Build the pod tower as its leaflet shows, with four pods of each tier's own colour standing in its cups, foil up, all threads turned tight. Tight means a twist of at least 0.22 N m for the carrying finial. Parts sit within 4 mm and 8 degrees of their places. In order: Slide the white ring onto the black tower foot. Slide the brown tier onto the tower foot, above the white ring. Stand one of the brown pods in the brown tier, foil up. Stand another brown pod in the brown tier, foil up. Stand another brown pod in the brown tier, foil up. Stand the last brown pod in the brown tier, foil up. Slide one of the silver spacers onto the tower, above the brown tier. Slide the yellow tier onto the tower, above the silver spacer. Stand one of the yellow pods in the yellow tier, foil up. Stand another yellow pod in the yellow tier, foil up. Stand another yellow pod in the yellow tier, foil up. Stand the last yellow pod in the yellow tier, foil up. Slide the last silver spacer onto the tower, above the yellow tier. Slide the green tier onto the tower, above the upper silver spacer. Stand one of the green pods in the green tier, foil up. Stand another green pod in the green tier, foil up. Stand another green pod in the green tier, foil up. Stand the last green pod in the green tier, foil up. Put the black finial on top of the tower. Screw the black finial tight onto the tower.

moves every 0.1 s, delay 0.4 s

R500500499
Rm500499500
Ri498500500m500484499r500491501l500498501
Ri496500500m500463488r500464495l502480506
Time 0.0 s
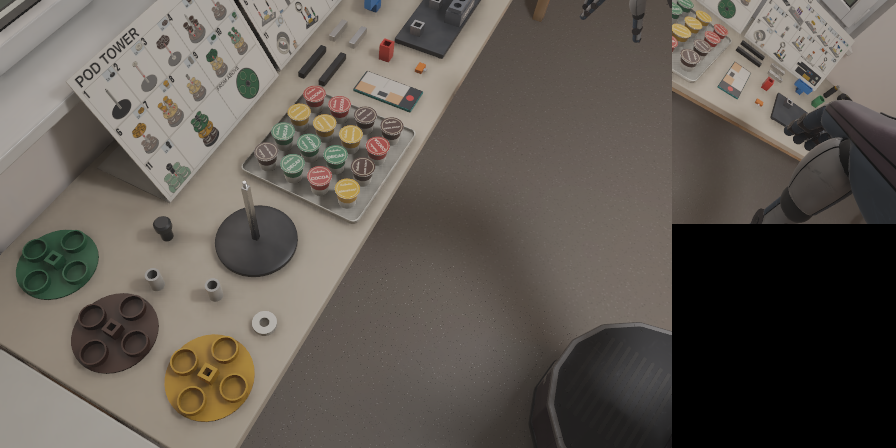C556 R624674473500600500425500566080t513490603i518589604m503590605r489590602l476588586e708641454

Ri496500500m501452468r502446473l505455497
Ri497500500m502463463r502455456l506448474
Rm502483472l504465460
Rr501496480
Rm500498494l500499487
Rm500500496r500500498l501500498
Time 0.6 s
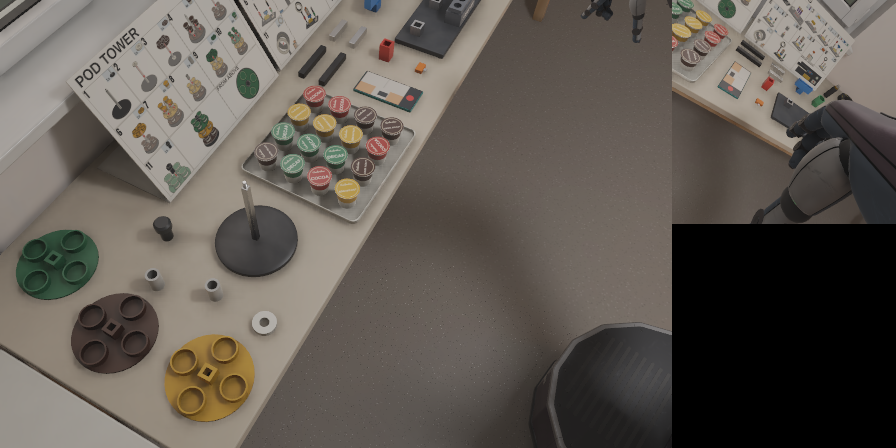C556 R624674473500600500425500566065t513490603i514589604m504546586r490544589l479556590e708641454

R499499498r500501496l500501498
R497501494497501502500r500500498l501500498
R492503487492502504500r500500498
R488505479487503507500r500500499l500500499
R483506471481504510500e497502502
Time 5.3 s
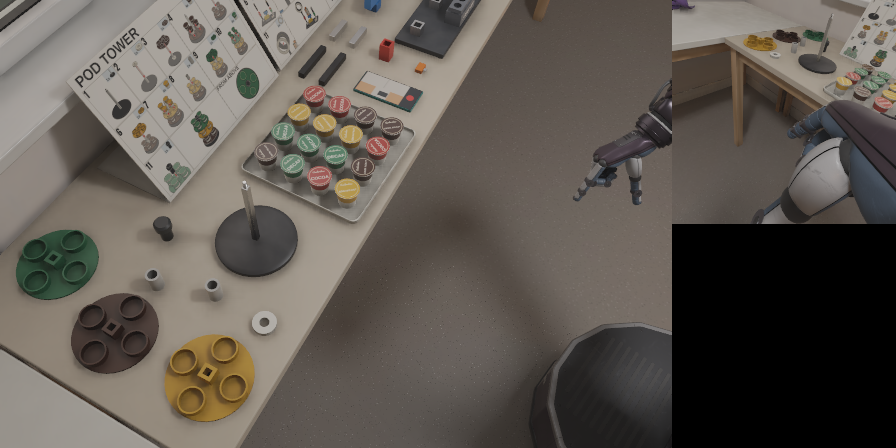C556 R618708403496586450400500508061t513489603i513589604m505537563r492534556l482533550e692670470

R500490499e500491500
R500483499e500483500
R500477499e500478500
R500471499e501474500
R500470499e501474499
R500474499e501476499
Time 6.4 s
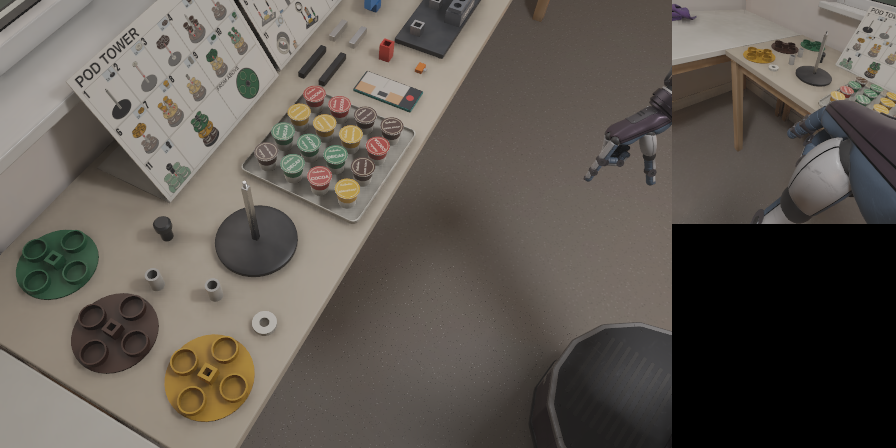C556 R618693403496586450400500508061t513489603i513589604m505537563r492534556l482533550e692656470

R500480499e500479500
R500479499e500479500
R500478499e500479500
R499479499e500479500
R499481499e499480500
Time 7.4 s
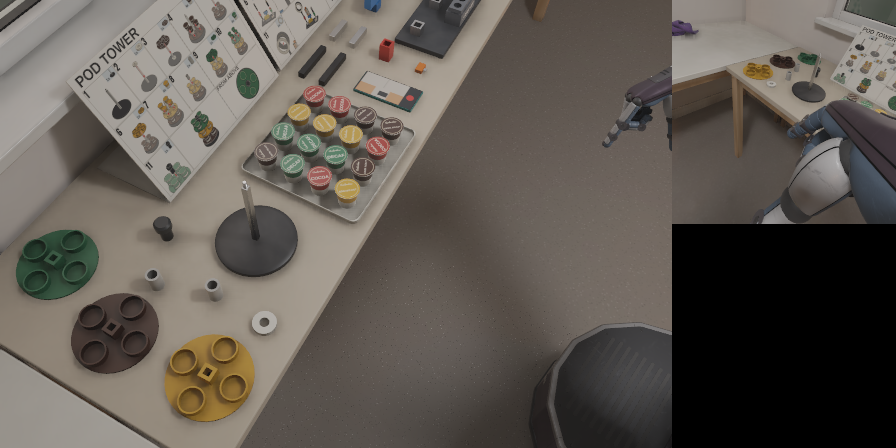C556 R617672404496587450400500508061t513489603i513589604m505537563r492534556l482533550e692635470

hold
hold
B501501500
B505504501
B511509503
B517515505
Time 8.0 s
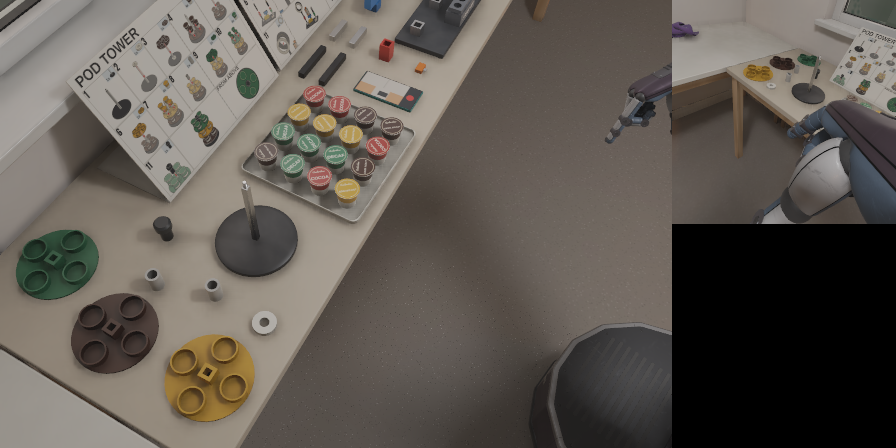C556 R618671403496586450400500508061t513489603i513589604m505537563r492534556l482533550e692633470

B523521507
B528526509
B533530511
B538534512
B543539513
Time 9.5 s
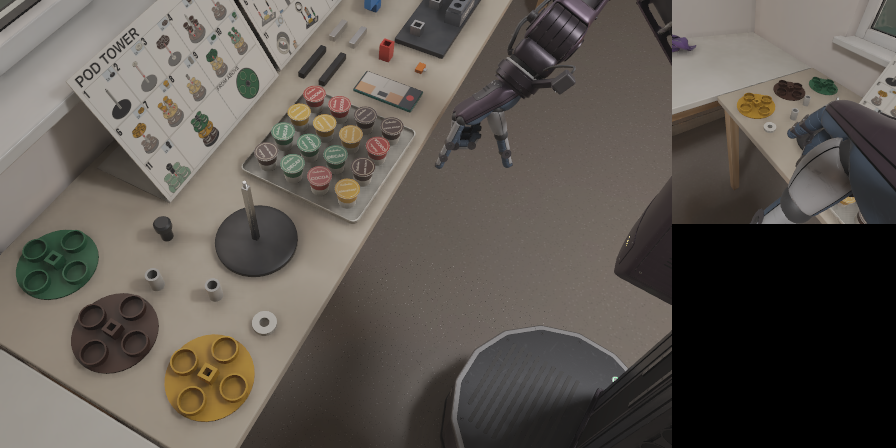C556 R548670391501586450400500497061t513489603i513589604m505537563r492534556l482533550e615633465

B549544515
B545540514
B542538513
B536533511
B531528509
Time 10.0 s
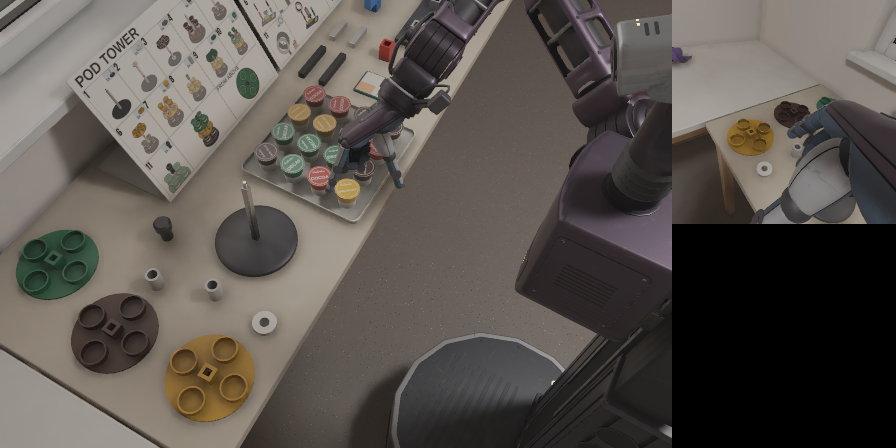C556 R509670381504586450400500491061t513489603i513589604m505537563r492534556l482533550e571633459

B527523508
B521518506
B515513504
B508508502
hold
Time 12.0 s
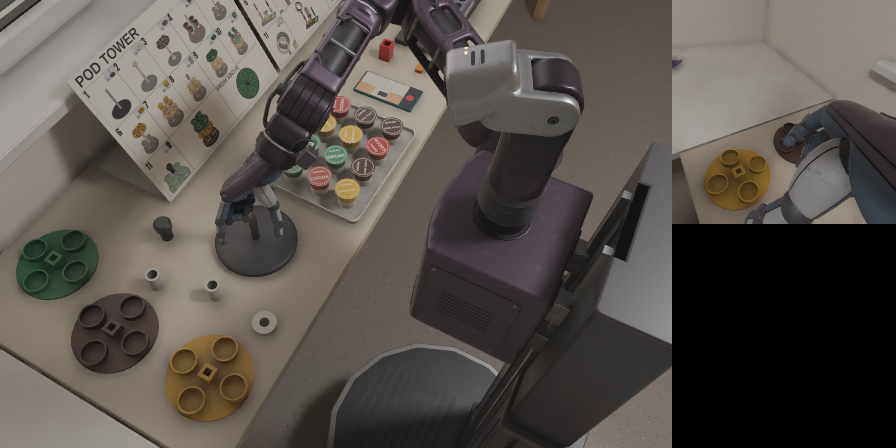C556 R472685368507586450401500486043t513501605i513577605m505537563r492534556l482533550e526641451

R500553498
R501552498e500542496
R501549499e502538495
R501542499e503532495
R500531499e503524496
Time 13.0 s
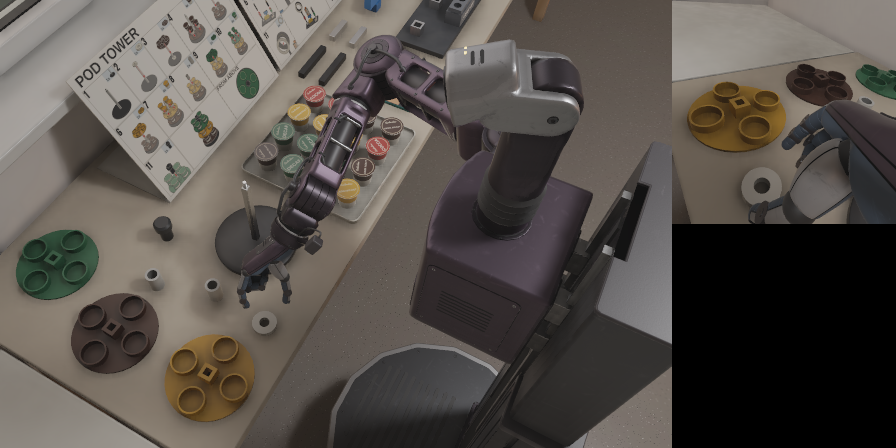C556 R472735367507586450401500486037t513505605i513573605m505537563r492534556l483533550e523679450

R494516489
R495520489
R498518495
R500514499
R500510499
R500506499
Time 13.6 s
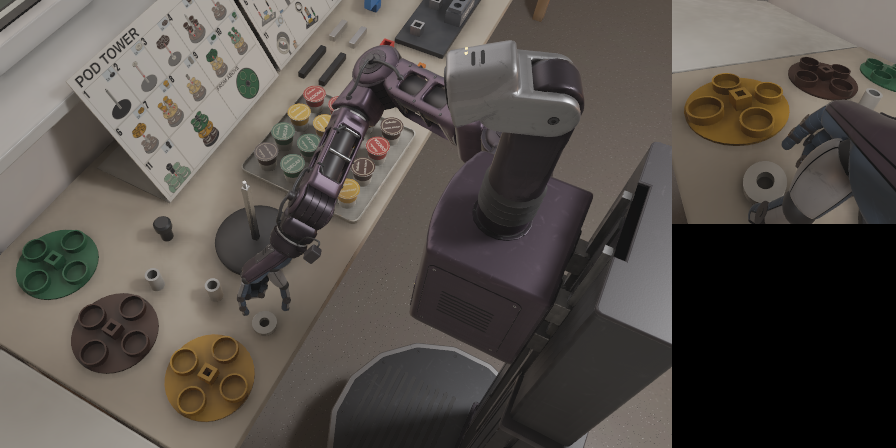C556 R471739365507586450401500486037t513505605i513573605m505537563r492534556l483533550e522683448

hold
R500500499
hold
hold
Rt500511500i500487500
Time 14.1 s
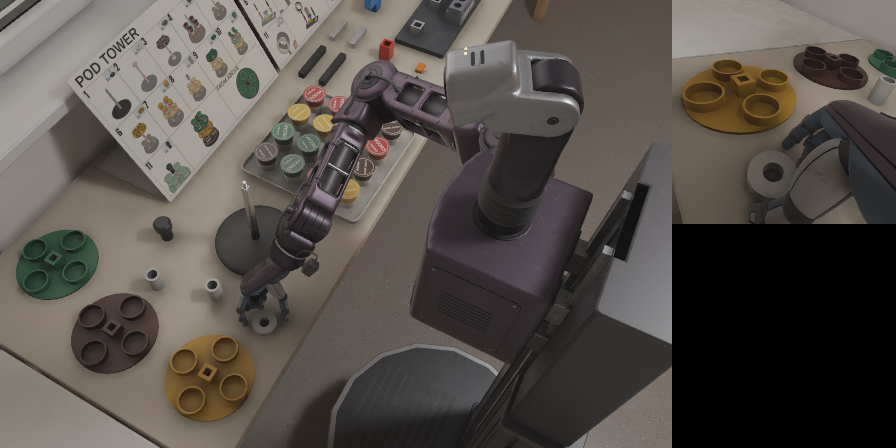C556 R470746364507586450401500486037t513505605i513573605m505537563r492534556l483533550e522688446

hold
Rt500511500i500488500
Rt500499500i499500500
Rt500505499i500494499m500500499r500500499l500500499
Rt501511498i501488497m500500497r500500497l500500498
Rt501516497i502484496
Ri502485497m500500497l500500498
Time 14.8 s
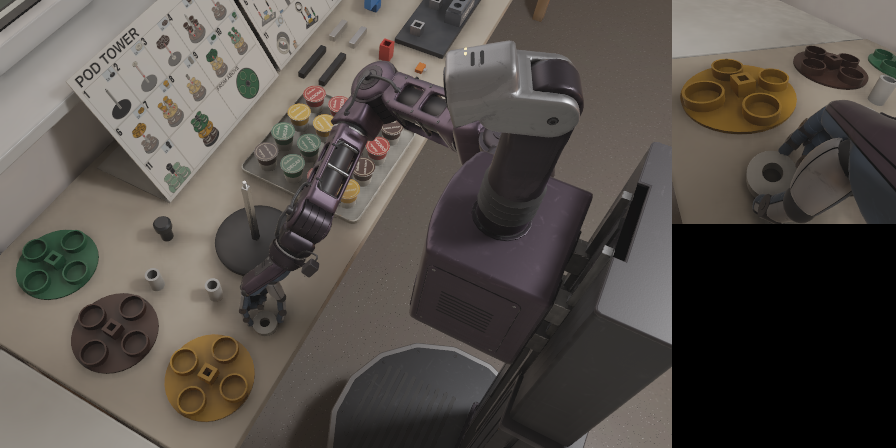C556 R470746364507586450401500487025t513512605i513564606m505537563r492534556l483533550e522688446

R500492499t501518497i502483497m500500497r500500498l501500498
R500478500r500500498
R499462503500502500500m500500497r500500498l501500498e496471508
R497452506500503500500r500500498l500500498
R495447512500505500500
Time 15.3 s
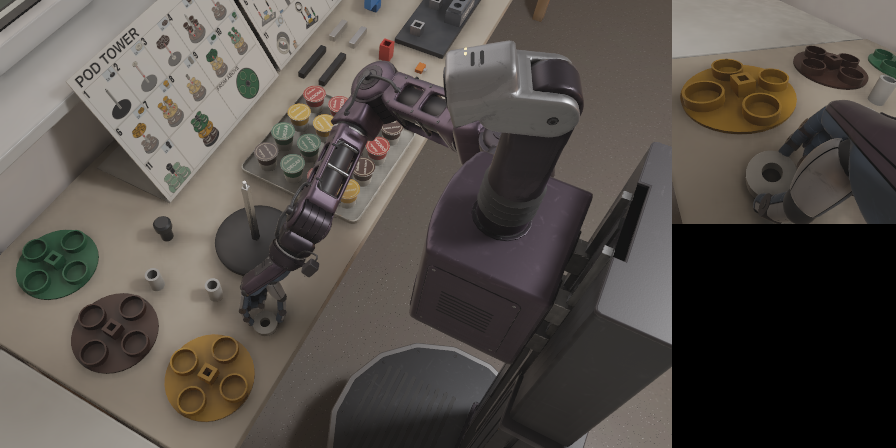C556 R470746364507586450401500487024t513513604i513562605m505537559r492533553l482533548e522688446

R493446517500507500500m500500498r500500498l500500498
R491449522500509500500
R489451526500511500500e512459511
R487453529500512500500t501515498i502486497m500500498r500501498l500501499
R486456531501513499500t500510499i501491498
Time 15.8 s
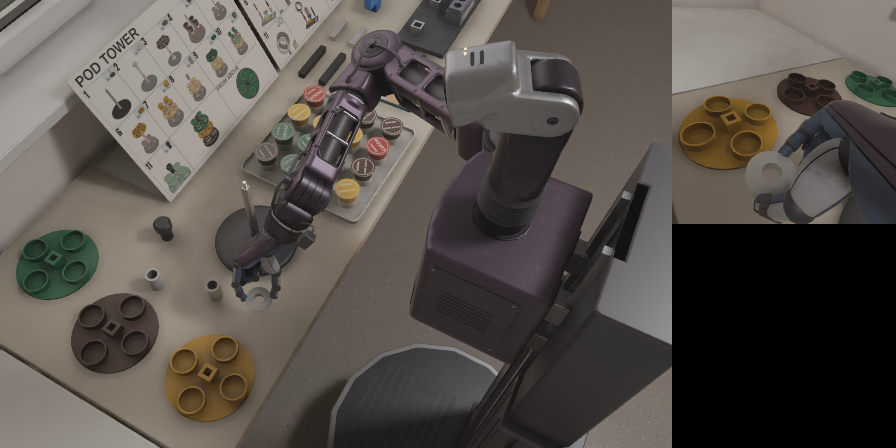C556 R469725368504586450400500492024t513513604i513562605m505537556r492533550l483533545e522675450

R487462530500512499500t500508499i501493499m500501499
R490470524500510500500r499501500l500501500
R494481515500507500500r499502500
R497490506m500500501
hold
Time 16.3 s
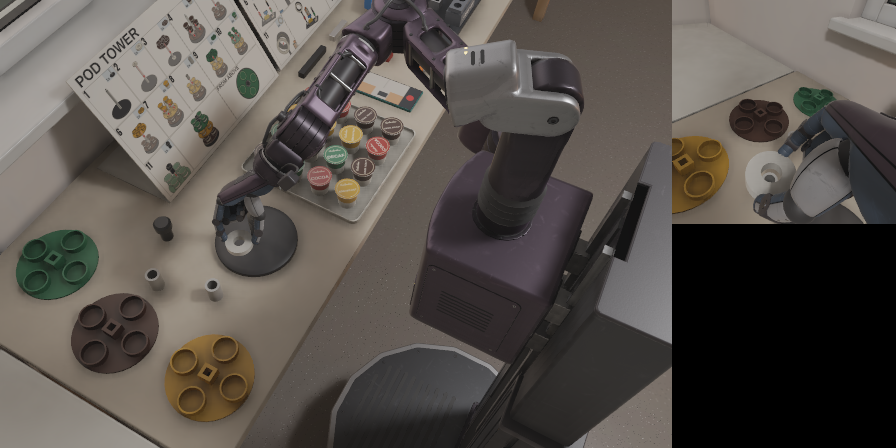C556 R462702383494587450401500512024t512512605i513562605m505537553r492534548l482534543e528657455

hold
hold
R503500512
R505500526
R507500537
R508500538500500501500e532500511
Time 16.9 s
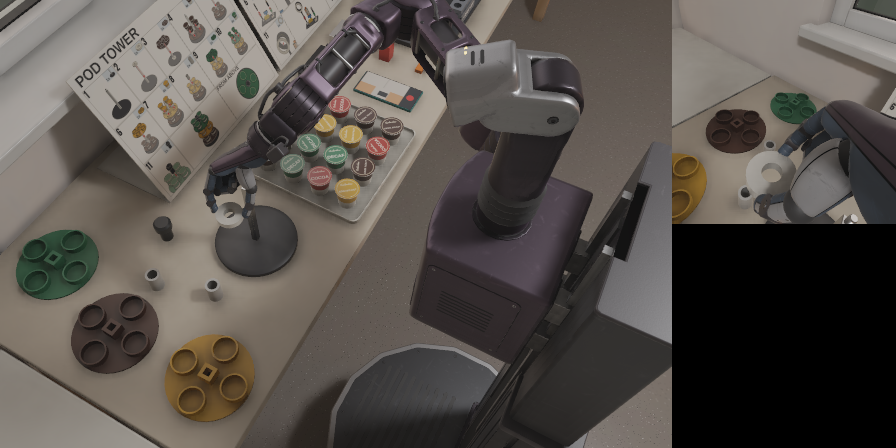C556 R460695388490586451402500520025t512513604i513563606m505538554r491536548l482534544e532651456

R507504533e527500508
R505506525500500500500
R503505513t501509499i500491498
R501502504
Rm500500499
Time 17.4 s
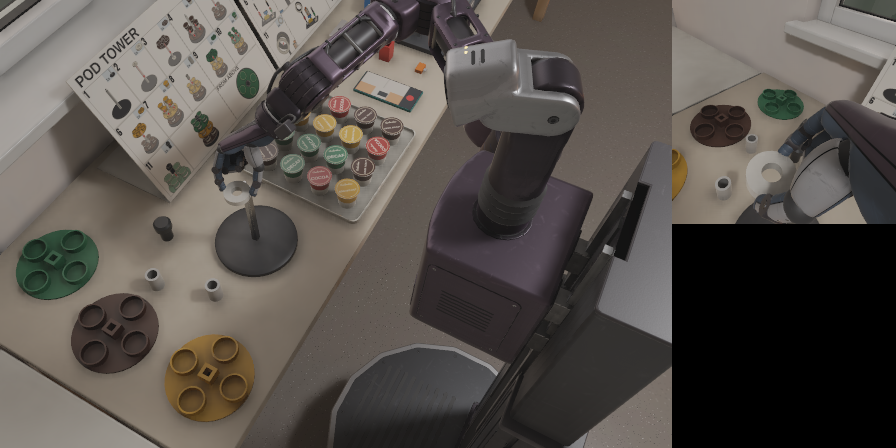C556 R462695401490586450402500520025t512513604i513563606m505538554r491536548l482534544e542652461

hold
hold
R500500499
R499502499
R499503499
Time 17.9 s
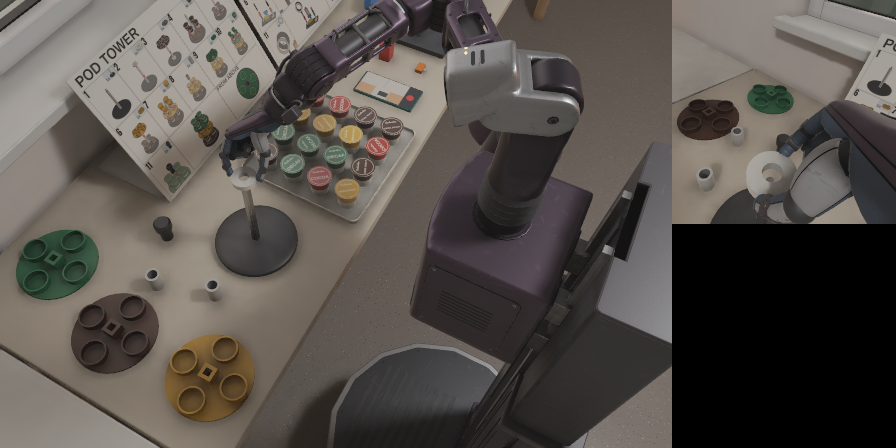C556 R464697408490586450402500520025t512512604i512563605m505538554r491536548l482534544e547652462

R500505498
R500505498
R500505498
R500505499
R500505499
R500505499
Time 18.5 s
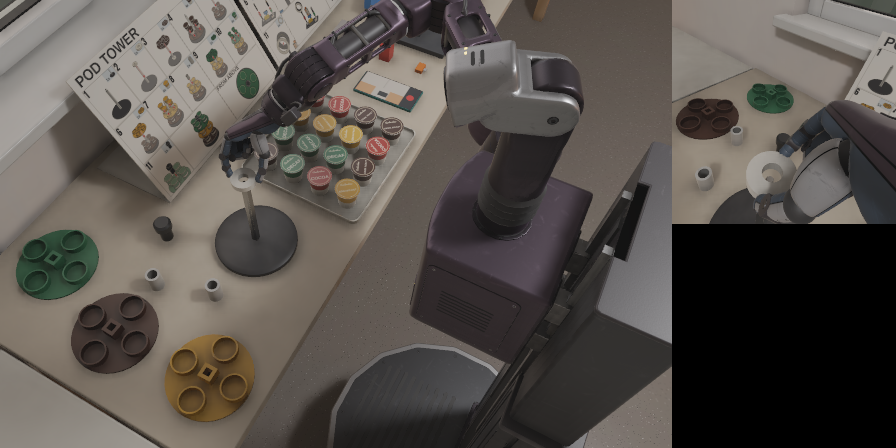C556 R463698408490586450402500520025t513512605i512563605m505538553r491536548l482534544e547653462

R500505499
R501506499
R501506499
R500505499
R500505499
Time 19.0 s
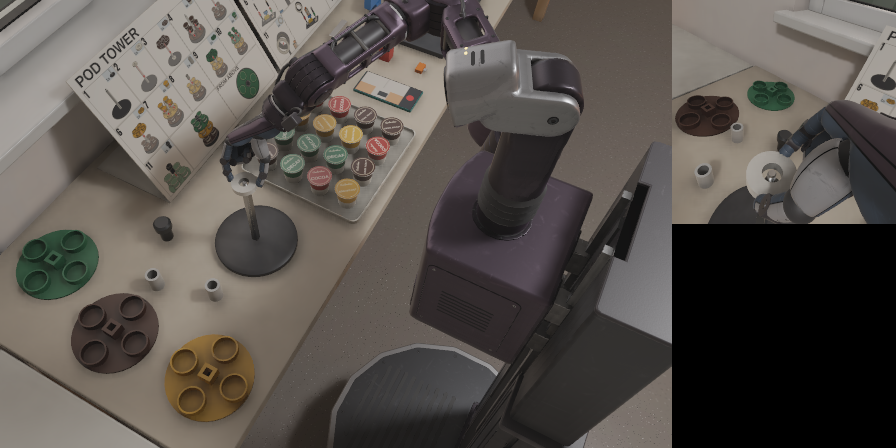C556 R463701408490586450402500520025t513512605i512563605m505538553r491536548l482534544e547654462

R500504498t499509499i502491499
hold
hold
hold
R500510499
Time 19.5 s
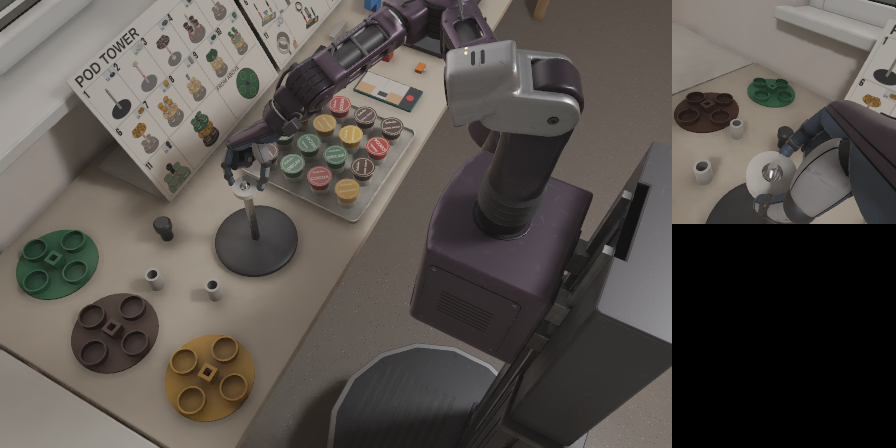C556 R463704408490586450402500520025t513512605i512563605m505538553r491536548l482534544e546656462

R500521499
R500530499t502509499i501490498r500500499
R500533499l500501499
R500534499t502510499
R500534499e497520498
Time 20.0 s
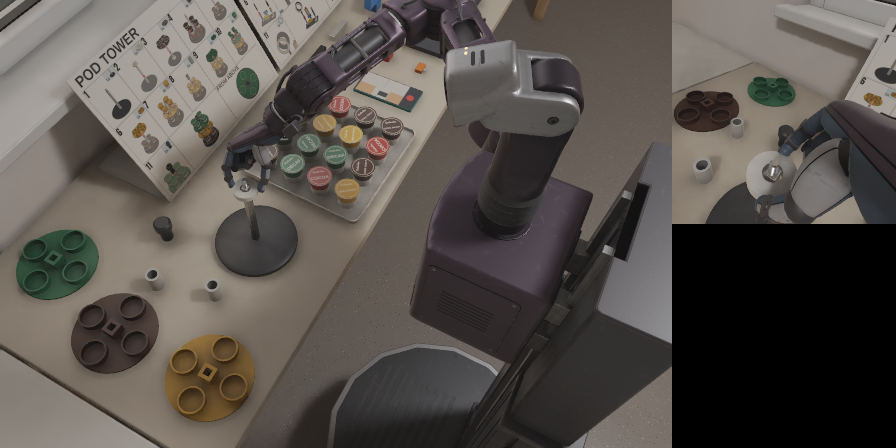C556 R463706408490586450402500520025t511513604i513563605m505538553r491536548l482534544e546657462

R500534499e497517498
R501533499
R501531499
R500527499
R500523499
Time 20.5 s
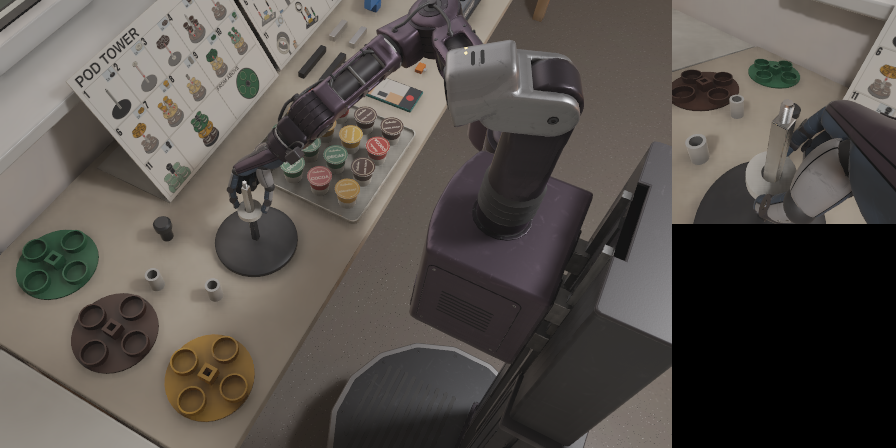C556 R463722408490586450402500520025t512512604i513562605m505538553r491536547l482535543e545667462

R500519499
R500516499
R500513499
hold
R501502499
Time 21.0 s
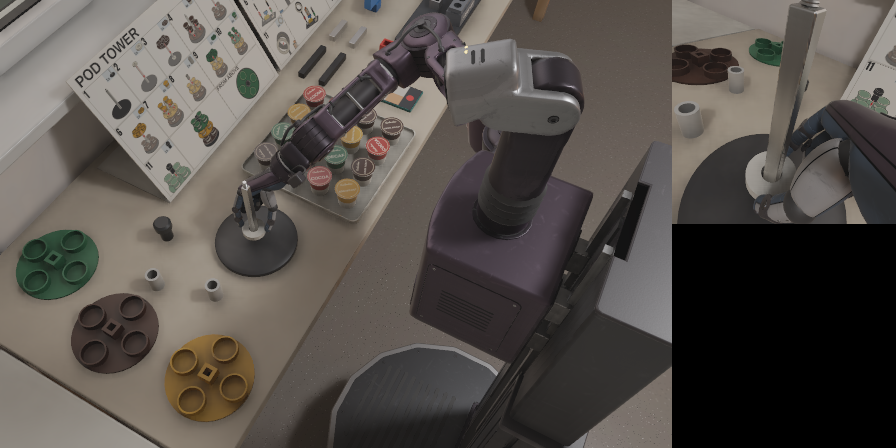C556 R463736408490586450402500520025t512512605i513562605m505538553r491536547l482535543e543676460

hold
hold
hold
Rt501505499i500495499
Rt500501500i500499500
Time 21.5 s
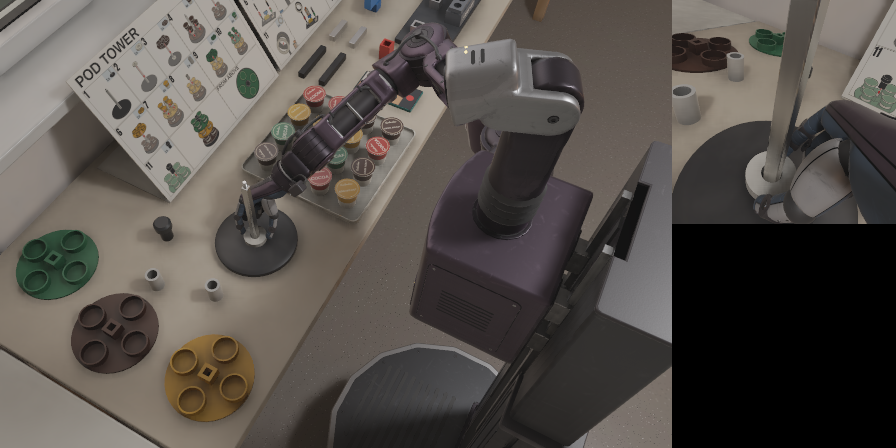C556 R463742408490586450402500520025t512512605i513562605m505538553r491536547l482535543e543679459

Rt500498500i500502500
Rt500496500i501504500
Rt500494500i500507500m500499502r500500501l500500501
Rt500496500i500507500m500500505r500497503l501497503
Rt500499500i499504500m500500505r500499505l500499503
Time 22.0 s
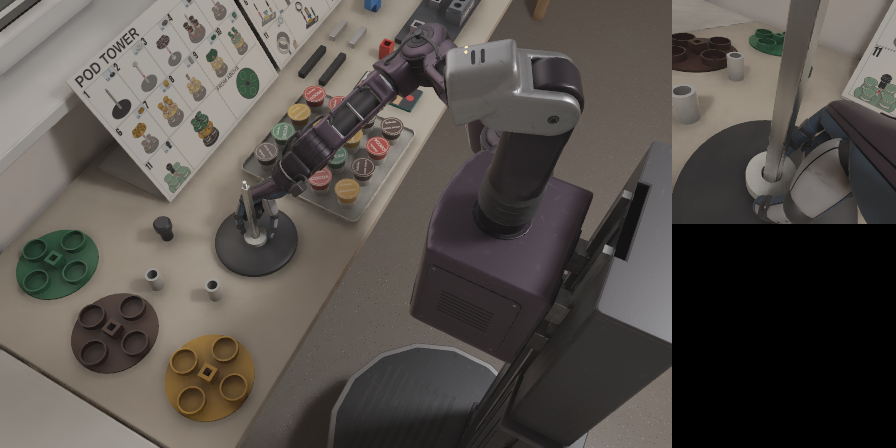C556 R464742408490586450402500520026t512511604i513563605m505538553r491536547l482535543e543679459

Rm500500505r500499503l500498505
Rm500499504r500500502
Rm500499504r500500502l501499503
hold
Rr500500502l501500502
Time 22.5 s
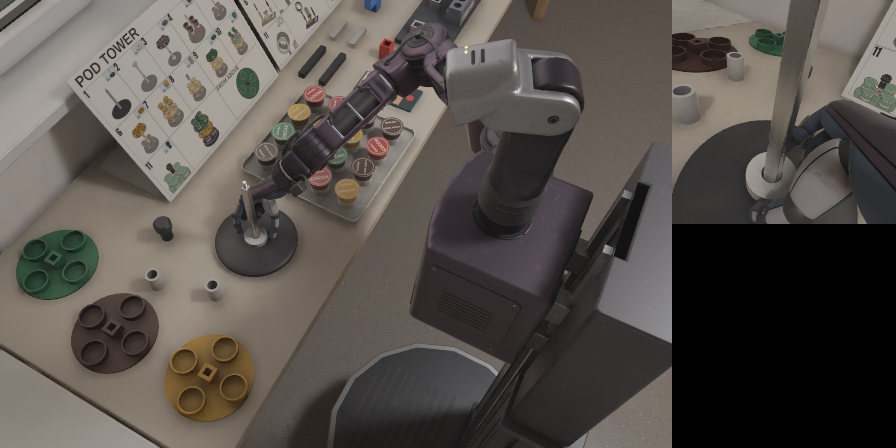C556 R464742408490586450402500520035t512507604i513571605m505537558r492534551l482534545e543679459

Rr500500502
R500497499t500494500i500506500l500500501
R500485499t500490500i500510500r500500502
R500469499r500500501
R500454499
R500445499e503462506
R500441499
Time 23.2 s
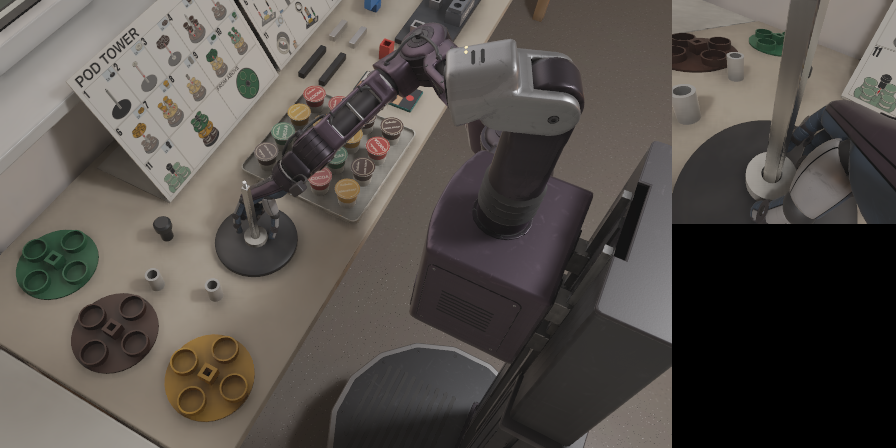C556 R464741408490586450402500520035t512507604i512572605m505536562r492534554l482533550e543679459

R500440498
R500440498
R497443496500500500500
R485460486500502500500e485475494
R471480474500504500500
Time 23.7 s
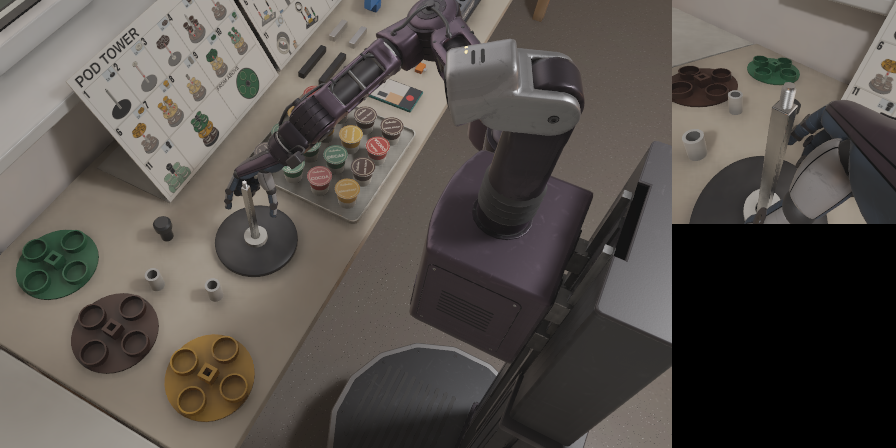C556 R463720408489586451402500520048t512497604i512581605m505536562r492534555l482533550e545665462

R461499466500506500500
R457509463500507500500
R457514462500508500500
R456515461500508500500e448510467
R457515462500508500500
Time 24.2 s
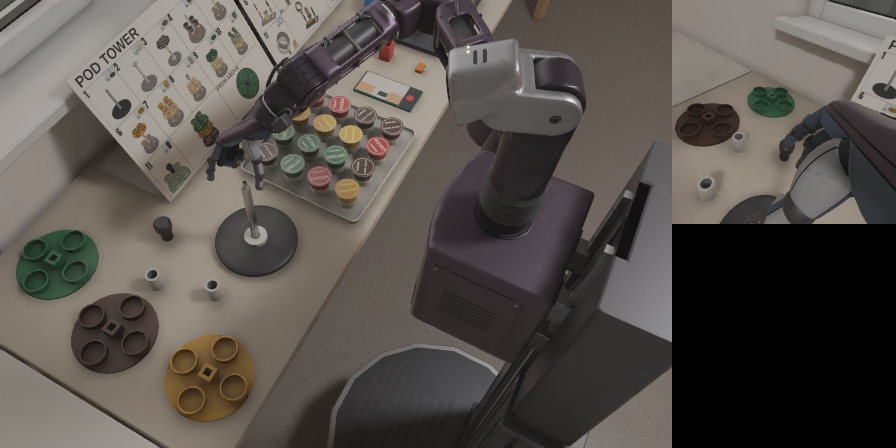C556 R458697403488586451403500523048t512497604i512581605m505536562r492534555l482533550e540652460

R456515462501508501500
R457515462501508501500
R457515462501508501500e462515454
R457515462500508501500e464512448
R457516463500507501500
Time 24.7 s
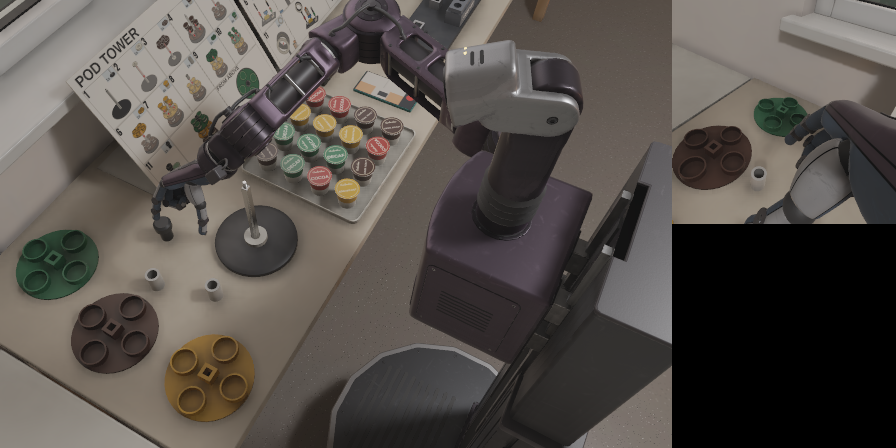C556 R437703385483586452406501534048t512497604i512581605m505536562r492534555l482533550e514656445

R462522466500506501500e476530447
R468531472501506501500e484542450
R481545483e494549462
R492553493e502547476
R500549499500501501500
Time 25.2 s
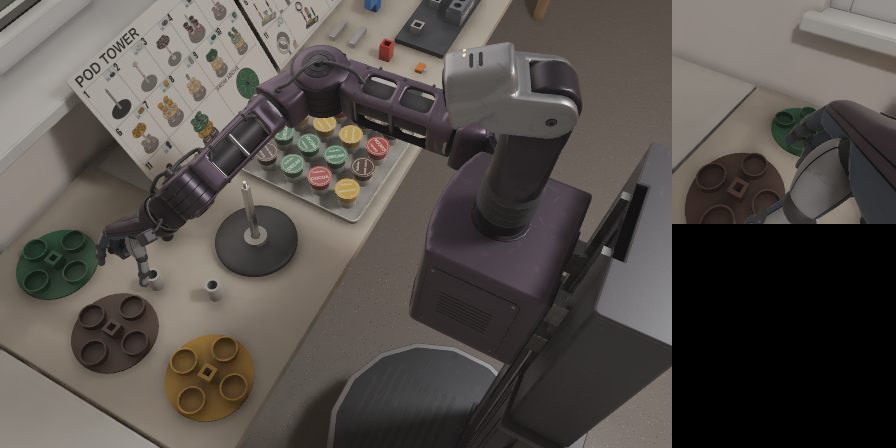C556 R415711367478587455411501546048t512497604i512581605m505536562r492534555l482533550e496663421

R502537501
R501520500
hold
hold
hold
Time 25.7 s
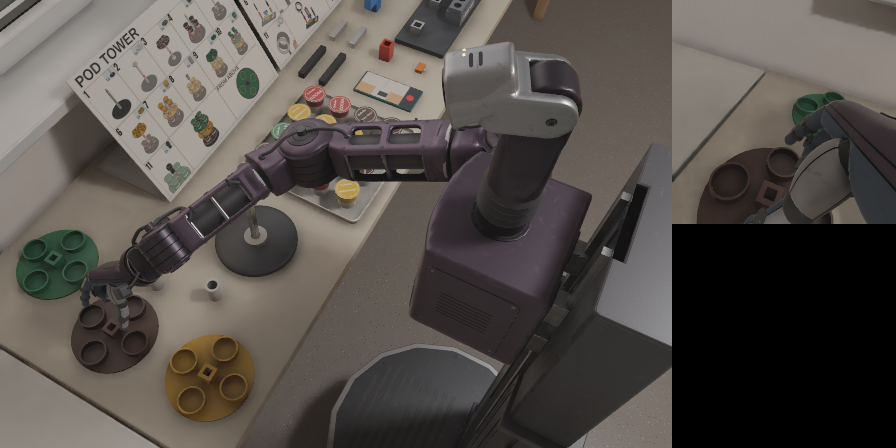C556 R406731359475587457414501550048t512497604i512581605m505536562r492534555l482533550e493683405

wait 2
R501500500
R501499501
hold
R501499500
hold
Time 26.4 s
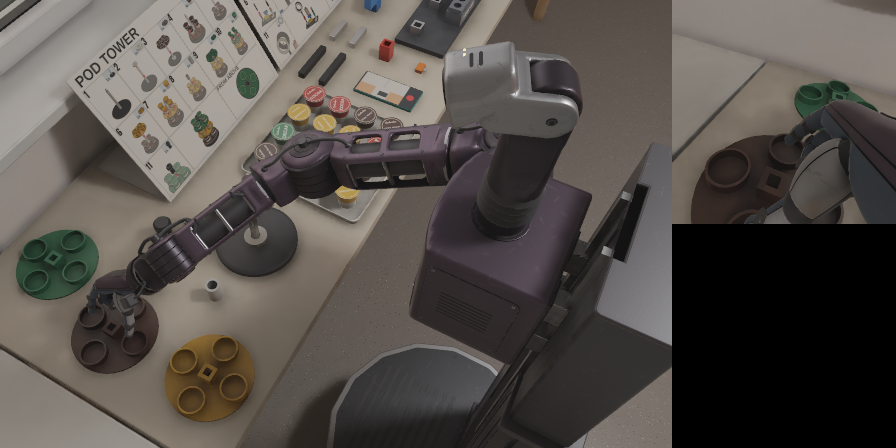C556 R406736359475587457414500551048t512497604i512581605m505536562r492534555l482533550e493686403

hold
R498507500
R496514501500499500500
R496518500
R499517499
R501514499
R501510500
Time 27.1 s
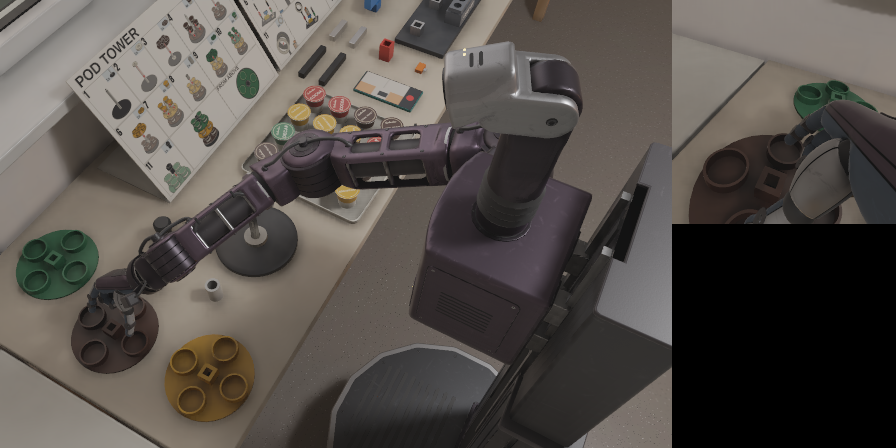C556 R406737360475587457414500551048t512497604i512581605m505536562r492534555l482533550e494686403

R500505500
hold
R501500499
hold
hold
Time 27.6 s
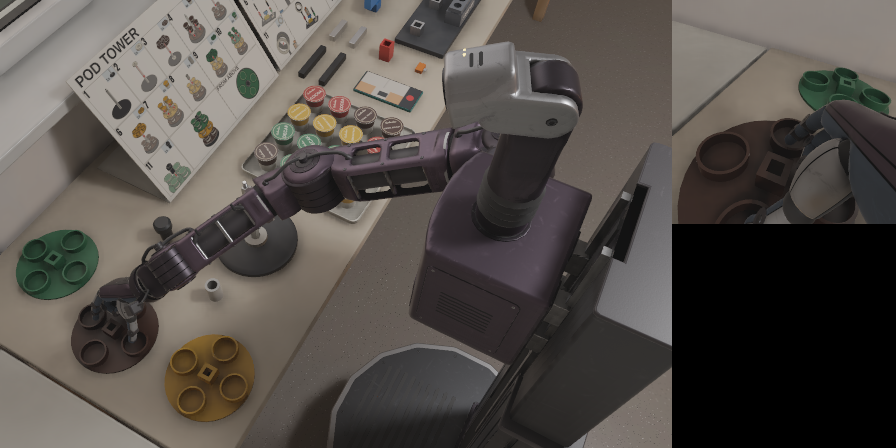C556 R405744360475587457413500550048t512497604i512581605m505536562r492534555l482533550e494690399

Rt500512500i500488500
hold
Rt500511500i500488500
Rt500499500i501500500
Rt501506500i501492500m500500499r500500499l500500499
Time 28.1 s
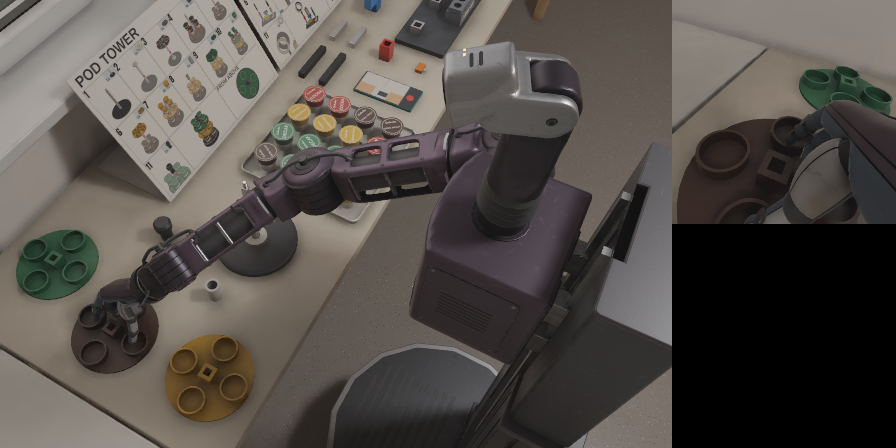C556 R405745360475587457413500550048t512497604i512580605m505536562r492534555l482533550e494690398

Rt501514499i501485499m500500497r500500497l501500498
Rt501520499i501480498
Rm500500497l501500498
R501491500t501521498i502479497m500500497r500500498l501500498
R501476500r500500498
R503460501m500500497r500500498l500500498e496478520
R506449504r500500498l500500498e496471526
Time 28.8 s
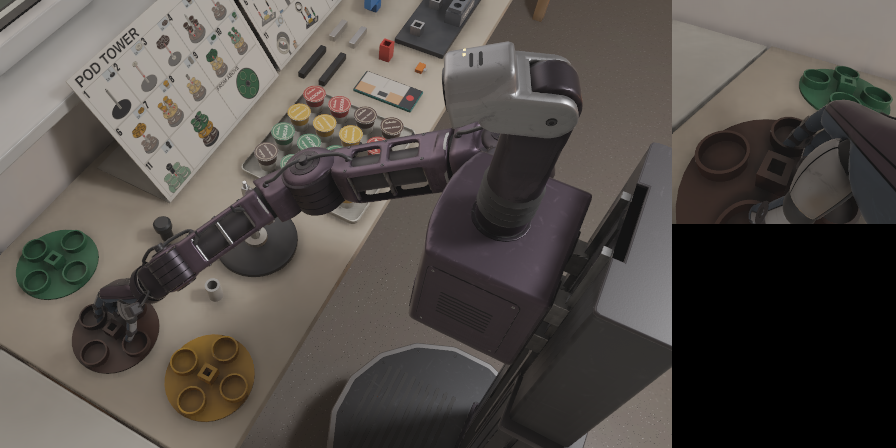C556 R405745360475587457413500550035t512506605i512571605m505536560r492534553l483533548e494690398

R512445508500499500500e500471532
R518445514500498500500m500500498r500500498l500500498e505472538
R525451519e510474542
R532457525500497500500e516477546
R537464528500497499500m500501498r500501499l500501499e522481547
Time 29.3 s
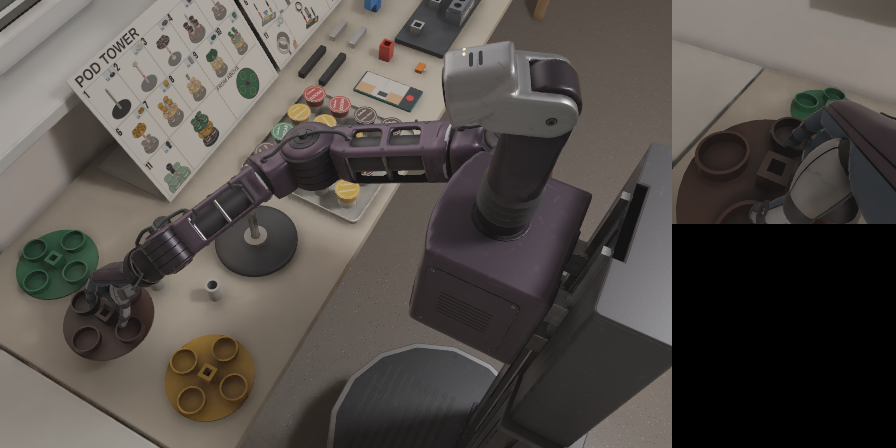C556 R406729361475587457414500550035t512506605i512571605m505536556r492534550l483533546e493683405

R540470532500497499500e527484547
R543475533500497499500e532484547
R544478534500496500500e536486545
R544478534500496500500r499501499l500501499e539488541
R544478534500496499500e543487539
